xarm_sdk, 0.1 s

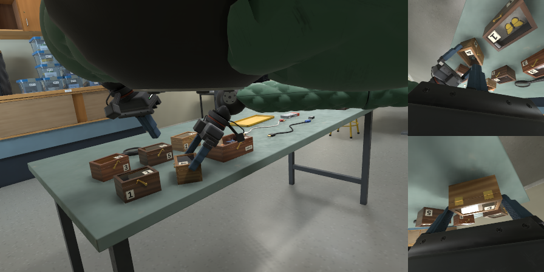R 1055 267 53, 28 58 -77, -90 43 0, 110. L 1045 371 156, 13 -46 -88, 89 45 -10, 0. Camera 423 628 298, 81 -53 -24, -57 -82 -9
right.set_servo_cartesian([1054.9, 266.5, 52.8, -179.7, 40.0, -115.0])
right.set_gripper_position(848)
left.set_servo_cartesian([1045.2, 371.1, 155.8, -173.3, 28.0, 120.2])
left.set_gripper_position(0)

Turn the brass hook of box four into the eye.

right.set_servo_cartesian([1048.1, 251.3, 91.0, -179.9, 40.0, -115.0])
left.set_servo_cartesian([1044.9, 370.9, 156.3, -173.3, 28.0, 120.1])
left.set_gripper_position(3)
